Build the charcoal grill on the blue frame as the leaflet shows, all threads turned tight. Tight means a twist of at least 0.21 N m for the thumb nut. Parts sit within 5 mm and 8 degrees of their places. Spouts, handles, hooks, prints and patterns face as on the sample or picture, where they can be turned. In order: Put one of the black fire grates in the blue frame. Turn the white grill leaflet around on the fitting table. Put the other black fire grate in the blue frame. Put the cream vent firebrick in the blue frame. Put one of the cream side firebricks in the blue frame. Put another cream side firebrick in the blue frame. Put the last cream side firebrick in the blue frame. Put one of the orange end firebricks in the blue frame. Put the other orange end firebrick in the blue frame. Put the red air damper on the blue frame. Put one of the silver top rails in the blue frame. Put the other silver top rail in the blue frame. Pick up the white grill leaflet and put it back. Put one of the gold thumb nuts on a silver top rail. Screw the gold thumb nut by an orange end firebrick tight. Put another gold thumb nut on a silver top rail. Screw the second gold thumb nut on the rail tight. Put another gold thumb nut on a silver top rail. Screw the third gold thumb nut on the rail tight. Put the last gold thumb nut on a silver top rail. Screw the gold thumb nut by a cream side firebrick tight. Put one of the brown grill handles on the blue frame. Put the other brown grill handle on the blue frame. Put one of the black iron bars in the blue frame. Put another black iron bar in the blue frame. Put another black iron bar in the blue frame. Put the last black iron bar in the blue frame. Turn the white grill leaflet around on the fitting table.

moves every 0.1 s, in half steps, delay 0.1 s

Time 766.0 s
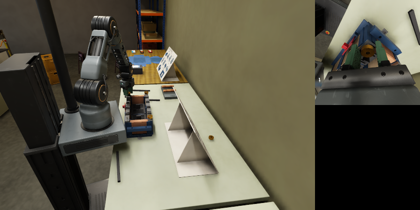C530 R456642520501600500544500590037e443526466

R500500500498390499500
R500500500498390499500
R500500500500390500500
R501500498500390500500
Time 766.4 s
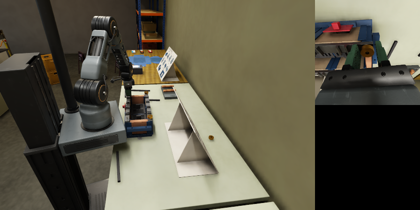C530 R456642520501600500465501594037e443526467

R501500498500400500500
R500500500500414500500
R500500500500440500500
R500500500500472500500
